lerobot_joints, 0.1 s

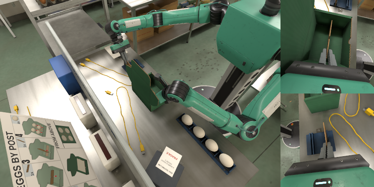R joints 67 47 -51 70 -78 97 -74, 686 -337 46, -5 57 -82, 100 9 0, 2. L joints 59 13 -42 84 -109 91 -32, 665 -20 46, 5 -57 -82, -100 -9 0, 8. Torso joints 551. Base. Camera 967 360 726, -28 -52 -81, -87 49 -2
{"right_j1.pos": 67.5, "right_j2.pos": 46.5, "right_j3.pos": -50.7, "right_j4.pos": 69.7, "right_j5.pos": -78.1, "right_j6.pos": 96.6, "right_j7.pos": -73.8, "right_grip.pos": 2, "left_j1.pos": 59.1, "left_j2.pos": 12.9, "left_j3.pos": -42.0, "left_j4.pos": 84.2, "left_j5.pos": -109.3, "left_j6.pos": 91.4, "left_j7.pos": -32.2, "left_grip.pos": 8, "t1.pos": 550.6, "forward.pos": 0.0, "left.pos": 0.0, "turn_left.pos": 0.0}

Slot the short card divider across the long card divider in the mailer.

{"right_j1.pos": 67.4, "right_j2.pos": 46.5, "right_j3.pos": -50.7, "right_j4.pos": 69.6, "right_j5.pos": -78.0, "right_j6.pos": 96.6, "right_j7.pos": -73.8, "right_grip.pos": 4, "left_j1.pos": 59.1, "left_j2.pos": 12.9, "left_j3.pos": -42.0, "left_j4.pos": 84.2, "left_j5.pos": -109.3, "left_j6.pos": 91.4, "left_j7.pos": -32.2, "left_grip.pos": 8, "t1.pos": 550.5, "forward.pos": 0.1, "left.pos": 0.2, "turn_left.pos": 0.0}
